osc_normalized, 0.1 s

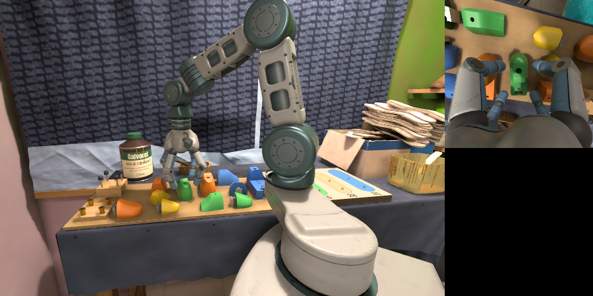R 477 -109 66, 0 1 -100, 99 14 0, 76, tips 0 -48 157, 48 0 157, 0 48 157, -48 0 157. Base. Camera 55 339 324, 51 -82 -25, -85 -53 1

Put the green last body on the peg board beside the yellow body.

[0.002, 0.000, -0.039, 0.000, 0.000, 0.000, 0.04, 0.000, 0.000, 0.000, 0.000, 0.000, 0.000, 0.000, 0.000, 0.000, 0.000, 0.000, 0.000, 0.000, 0.000, 0.000]
